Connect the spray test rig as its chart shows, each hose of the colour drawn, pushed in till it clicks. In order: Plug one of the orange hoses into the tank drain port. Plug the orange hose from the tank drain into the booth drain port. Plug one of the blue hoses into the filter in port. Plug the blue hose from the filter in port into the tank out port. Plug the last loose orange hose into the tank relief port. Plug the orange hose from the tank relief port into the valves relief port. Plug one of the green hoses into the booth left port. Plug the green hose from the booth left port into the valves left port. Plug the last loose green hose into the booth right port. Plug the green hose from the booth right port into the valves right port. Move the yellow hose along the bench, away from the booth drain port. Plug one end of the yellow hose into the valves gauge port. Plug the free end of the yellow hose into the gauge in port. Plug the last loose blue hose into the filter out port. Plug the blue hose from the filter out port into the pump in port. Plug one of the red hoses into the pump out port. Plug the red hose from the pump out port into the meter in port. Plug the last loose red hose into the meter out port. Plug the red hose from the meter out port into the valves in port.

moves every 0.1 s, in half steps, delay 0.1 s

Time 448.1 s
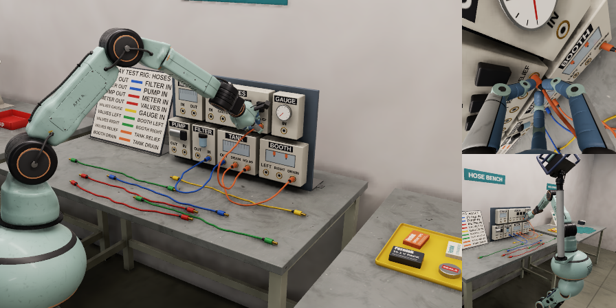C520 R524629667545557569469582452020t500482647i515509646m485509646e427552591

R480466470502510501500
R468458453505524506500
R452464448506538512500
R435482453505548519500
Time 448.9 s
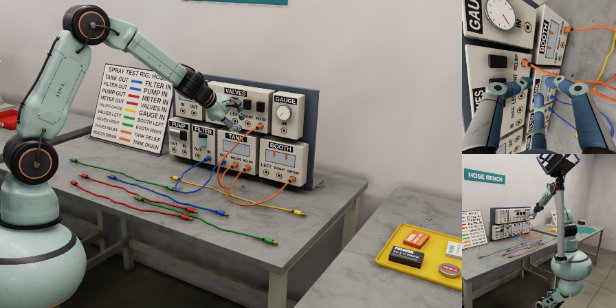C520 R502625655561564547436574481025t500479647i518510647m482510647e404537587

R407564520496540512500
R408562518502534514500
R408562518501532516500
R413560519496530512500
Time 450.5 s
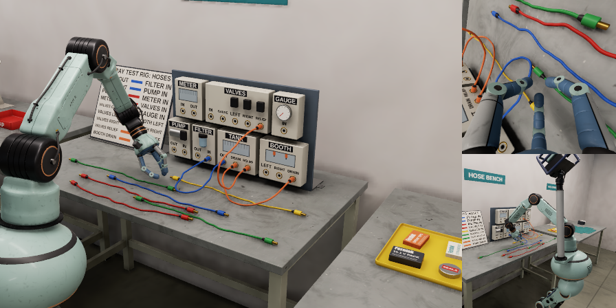C520 R441674666550577462438563547025t500479647i518510647m482510647e395566630

hold
hold
R507502498498500496500
R512504494493498492500
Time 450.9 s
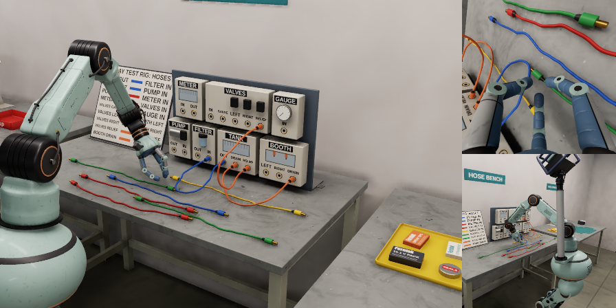C520 R441675665550577461439563548025t500479647i518510647m482510647e395567630

R517510491490496487500
R521514486488496483500
R523516483486494482500
R522518484488494483500
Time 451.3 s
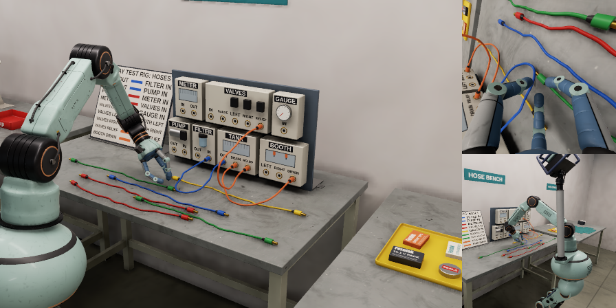C520 R446677663558568457445573541025t500479647i518510647m482510647e395572633

R514522491492496487500
R508524496
R501522498
R501518498498500499500
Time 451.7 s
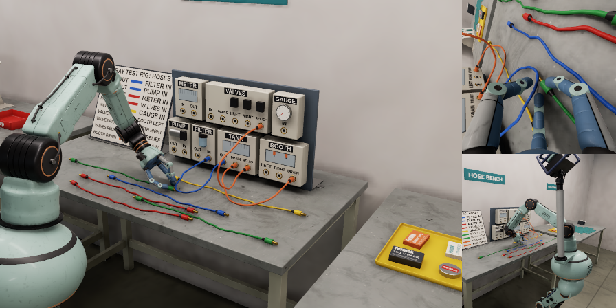C520 R449681661564562455450579536025t500479647i518510647m482510647e396577636

hold
hold
hold
hold
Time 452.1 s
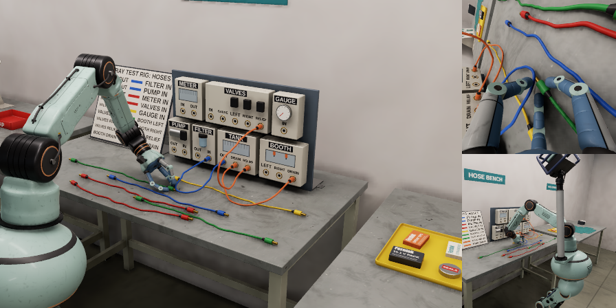C520 R449683661565561454450579536025t500479647i518510647m482510647e396578637

R501502498
R505504496
hold
Rm500501500
Ri500501500
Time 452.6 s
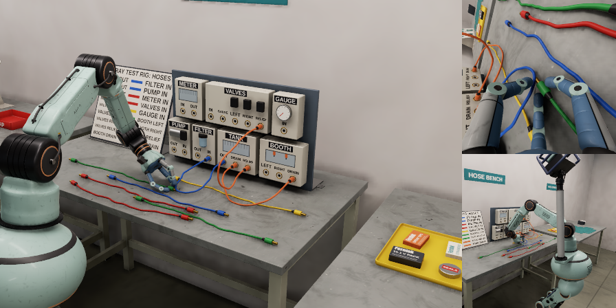C520 R449683660565561454450579536025t500479647i518509647m482509647e396578637

hold
Rt500509500i491496500m509496500
Ri485492494m515492494
R500502500m514493494
Ri489495494
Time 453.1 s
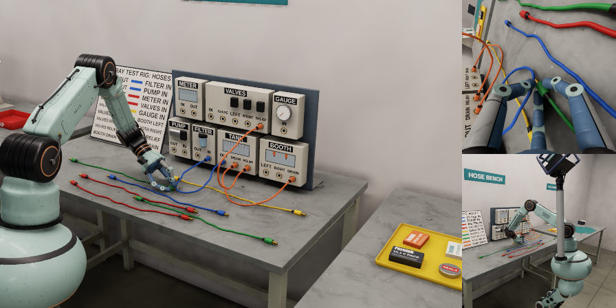C520 R449683660565561454450579535012t500487647i513505646m486505646e396578637

R500500500i489499496m510499496
Rt500503499
Rt500504498
Rt500505498i489498495
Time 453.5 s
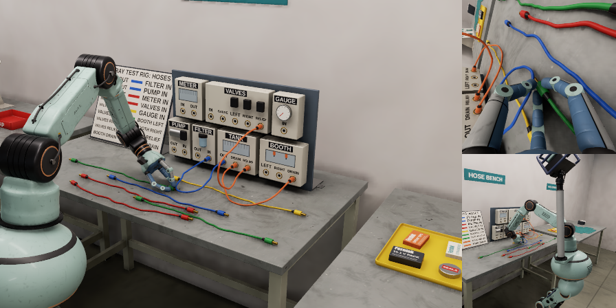C520 R449684660565561454450579535011t500488647i513505647m486505646e396578637

hold
hold
R500496500
R500492500
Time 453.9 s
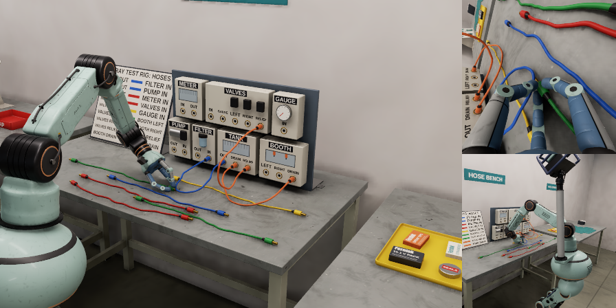C520 R449683660565561454450579536010t500490646i513506647m486506646e396578637

R500486500
R502480501
R509468502
R514458501
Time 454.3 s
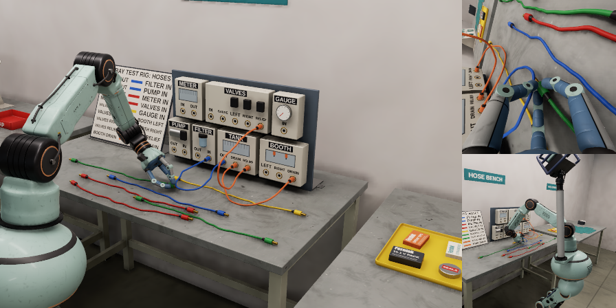C520 R450679660565561454450579535010t500490646i513506647m486506646e396575635

R516464502
R513476502
R509490502
hold
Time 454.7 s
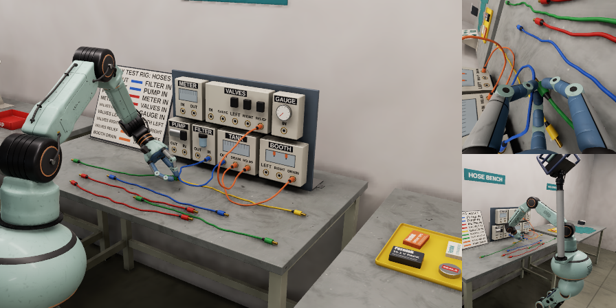C520 R453673660565561454450579536010t500490646i513506647m486506646e397572633

hold
hold
hold
hold
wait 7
